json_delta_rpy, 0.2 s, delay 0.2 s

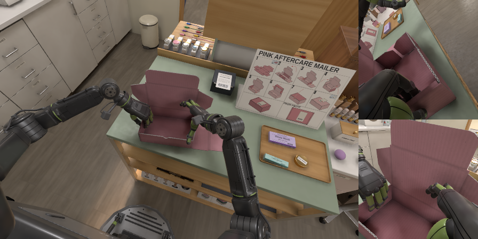R 510 -96 993, -15 49 -86, 90 44 9, 96, tips 15 -37 107, 21 129 107, 4 130 108, -12 131 104, -31 125 83. L 498 87 900, 0 -1 -100, -15 99 -1, 3, tips 16 -40 123, 22 -58 125, 4 -57 125, -13 -58 121, -28 -57 109. Base. Camera 146 -167 1580, 54 13 -83, 32 -95 5

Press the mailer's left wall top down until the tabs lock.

{"right": {"position": {"x": -0.2, "y": -0.7, "z": 0.2}, "rotation": {"roll": -0.3, "pitch": -0.1, "yaw": 0.1}}, "left": {"position": {"x": -0.2, "y": -0.4, "z": 0.2}, "grip": 0.00}}
